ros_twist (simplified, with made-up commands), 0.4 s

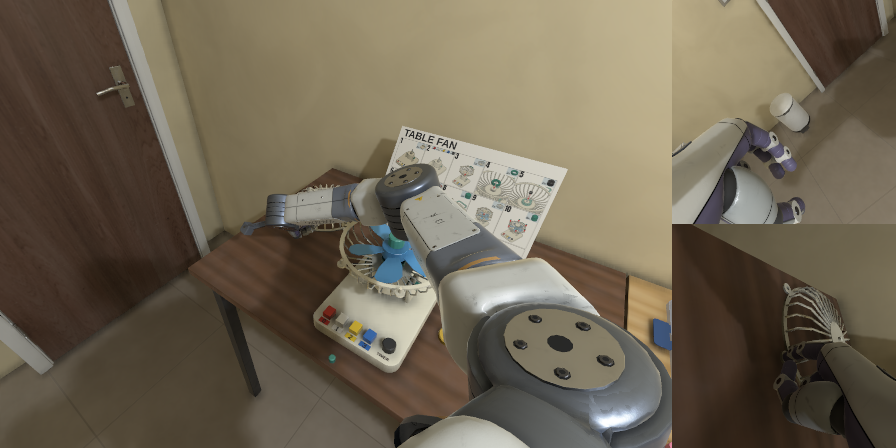R 642 -513 15, -20 -25 -95, 75 -67 1, 0, tips 33 78 94, 28 112 121, 5 41 64, -10 38 59, -22 37 54. L 279 450 426, 0 -1 -100, -100 0 0, 26, tips 15 -26 124, 24 -67 126, 6 -67 125, -10 -40 66, -22 -39 59. Base. Head -47 39. Camera 108 -62 645, 53 -57 -63, -73 -68 0

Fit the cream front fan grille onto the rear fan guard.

right_twist: {linear: {x: -0.015, y: 0.035, z: 0.036}, angular: {x: 0.00, y: 0.00, z: 0.00}}
right_gripper: {position: 0.000}
right_thumb: {thumb_x: 0.000, thumb_y: 0.000, thumb_z: 0.000}
right_index: {index_x: 0.002, index_y: -0.005, index_z: 0.001}
right_middle: {middle_x: 0.000, middle_y: 0.000, middle_z: 0.000}
right_ring: {ring_x: 0.000, ring_y: 0.000, ring_z: 0.000}
right_little: {little_x: 0.000, little_y: 0.000, little_z: 0.000}
left_twist: {linear: {x: 0.000, y: 0.000, z: 0.000}, angular: {x: 0.00, y: 0.00, z: 0.00}}
left_gripper: {position: 0.027}
left_thumb: {thumb_x: 0.000, thumb_y: 0.000, thumb_z: 0.000}
left_index: {index_x: 0.000, index_y: 0.000, index_z: 0.000}
left_middle: {middle_x: 0.000, middle_y: 0.000, middle_z: 0.000}
left_ring: {ring_x: 0.000, ring_y: 0.000, ring_z: 0.000}
left_little: {little_x: 0.000, little_y: 0.000, little_z: 0.000}
cmd_vel: {linear: {x: 0.000, y: 0.000}, angular: {z: 0.000}}
head: {pan: 0.00, tilt: 0.00}
